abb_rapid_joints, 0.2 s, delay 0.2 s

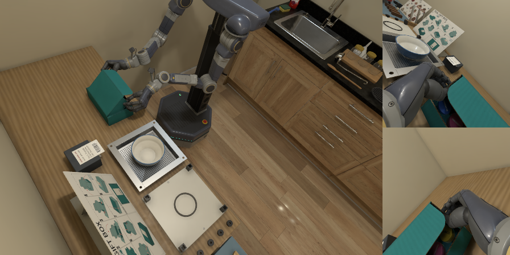R joints 17 24 -52 83 -45 -52 145, 649 -98 898, 85 41 -34, 44 -90 1, 0, tips 15 39 124, 21 55 125, 4 54 125, -12 62 121, -28 52 109. L joints -4 17 -18 85 -48 -44 132, 648 114 899, 84 -41 -34, -44 -90 0, 1, tips 15 -38 124, 22 -54 126, 4 -54 124, -13 -61 121, -27 -51 109. Torso joints 555. Base. Camera 993 758 1814, -48 -31 -82, -75 62 21
T_ROB_R: MoveAbsJ [17.0,23.7,-51.7,83.0,-45.2,-52.5,144.8], vmax, fine, tool0;
T_ROB_R: g_MoveTo 0.5;
T_ROB_R: Set_thumb [14.7,39.0,123.9];
T_ROB_R: Set_index [21.4,55.0,125.2];
T_ROB_R: Set_middle [4.4,54.0,124.5];
T_ROB_R: Set_ring [-11.9,61.8,120.7];
T_ROB_R: Set_little [-27.5,52.4,109.4];
T_ROB_L: MoveAbsJ [-4.1,16.7,-17.9,84.8,-47.9,-43.6,132.5], vmax, fine, tool0;
T_ROB_L: g_MoveTo 0.6;
T_ROB_L: Set_thumb [15.3,-38.4,123.8];
T_ROB_L: Set_index [21.8,-54.4,126.4];
T_ROB_L: Set_middle [4.1,-53.5,123.8];
T_ROB_L: Set_ring [-12.5,-61.2,120.9];
T_ROB_L: Set_little [-27.4,-50.5,109.2];
Set_torso [554.8];
Set_base [0.0,0.0,0.0];

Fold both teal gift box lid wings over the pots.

T_ROB_R: MoveAbsJ [17.3,23.6,-51.8,83.0,-44.1,-51.4,144.0], vmax, fine, tool0;
T_ROB_R: g_MoveTo 4.0;
T_ROB_R: Set_thumb [14.6,36.8,123.9];
T_ROB_R: Set_index [21.2,57.3,125.2];
T_ROB_R: Set_middle [4.3,56.1,124.6];
T_ROB_R: Set_ring [-11.9,63.8,120.7];
T_ROB_R: Set_little [-27.5,54.4,109.4];
T_ROB_L: MoveAbsJ [-4.1,16.8,-18.0,84.6,-47.5,-43.3,132.1], vmax, fine, tool0;
T_ROB_L: g_MoveTo 0.0;
T_ROB_L: Set_thumb [15.8,-52.5,118.7];
T_ROB_L: Set_index [20.0,-40.5,121.2];
T_ROB_L: Set_middle [3.7,-53.2,124.2];
T_ROB_L: Set_ring [-12.6,-62.0,120.9];
T_ROB_L: Set_little [-27.5,-50.4,109.2];
Set_base [0.0,0.1,0.0];
